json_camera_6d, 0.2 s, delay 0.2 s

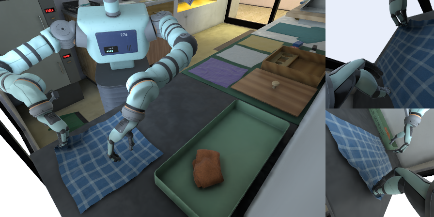R -340 115 626, -10 86 50, 86 33 -38, 0, tips 12 35 106, 17 43 106, 3 40 106. L -117 130 551, 10 84 54, 74 -42 52, 35, tips 13 -15 104, 18 -62 105, 3 -63 105. Base. Camera 1310, -1 -76 -65
{"right": {"position": [-0.340, 0.115, 0.626], "rotation": [0.493, -0.396, 0.775, 0.864, 0.327, -0.382], "gripper": 0.000, "thumb": [0.012, 0.035, 0.106], "index": [0.017, 0.043, 0.106], "middle": [0.003, 0.040, 0.106]}, "left": {"position": [-0.117, 0.130, 0.551], "rotation": [-0.666, -0.345, 0.661, 0.739, -0.424, 0.524], "gripper": 0.035, "thumb": [0.013, -0.015, 0.104], "index": [0.018, -0.062, 0.105], "middle": [0.003, -0.063, 0.105]}, "base": [0.000, 0.000, 0.000]}

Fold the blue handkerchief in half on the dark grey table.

{"right": {"position": [-0.359, 0.123, 0.638], "rotation": [0.534, -0.329, 0.779, 0.836, 0.346, -0.426], "gripper": 0.000, "thumb": [0.013, 0.034, 0.105], "index": [0.018, 0.046, 0.106], "middle": [0.003, 0.048, 0.105]}, "left": {"position": [-0.117, 0.130, 0.552], "rotation": [-0.666, -0.345, 0.661, 0.739, -0.424, 0.523], "gripper": 0.035, "thumb": [0.013, -0.016, 0.104], "index": [0.018, -0.062, 0.105], "middle": [0.003, -0.063, 0.105]}, "base": [0.000, 0.000, 0.000]}
